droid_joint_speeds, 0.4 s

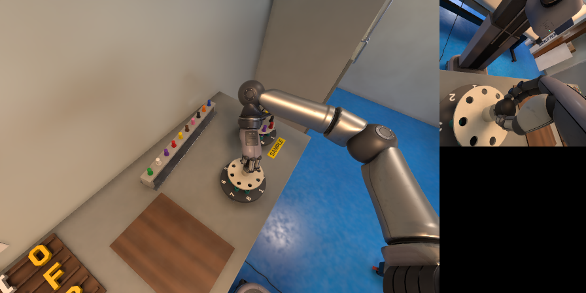R joints 99 65 82 77 -53 -107 -113, 435 -304 142, 0 0 -100, -64 77 0, 23, tips 13 21 104, 21 57 106, 5 56 105, -8 36 47. Torso joints 771. Base. Camera 354 31 630, 30 -54 -79, -82 -57 8

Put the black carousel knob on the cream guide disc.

[-0.02, 0.00, -0.01, 0.00, -0.01, 0.03, -0.02, 0.89, 0.000, 0.000, 0.000, -0.001, -0.003, -0.001, 0.003, 0.001, 0.000, 0.000, 0.000, 0.000, 0.000, 0.000, 0.000, 0.000]
